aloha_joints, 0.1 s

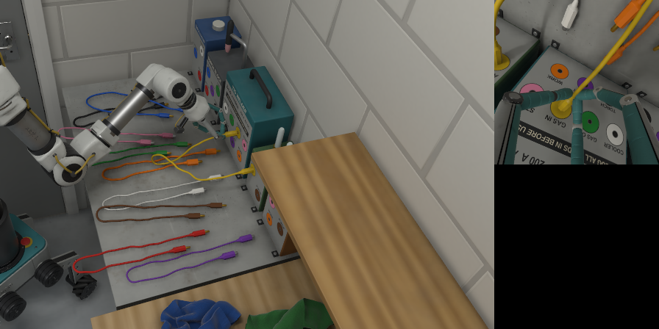R joints 12 16 11 104 0 -86 -67, 581 -522 138, 49 -32 -81, 55 83 1, 2, tips 0 -13 199, 5 1 198, -2 3 198. Torso joints 482. Base. Camera -438 -1157 1372, 59 30 -75, 58 -81 13
[0.217, 0.281, 0.189, 1.813, -0.001, -1.494, -1.168, 0.01, 0.000, -0.013, 0.199, 0.005, 0.001, 0.198, -0.002, 0.003, 0.198, 0.482, 0.000, 0.000, 0.000]

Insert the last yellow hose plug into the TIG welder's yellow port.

[0.226, 0.286, 0.187, 1.799, 0.002, -1.486, -1.170, 0.17, 0.000, 0.010, 0.190, -0.023, -0.014, 0.183, 0.024, -0.014, 0.183, 0.482, 0.000, 0.000, 0.000]
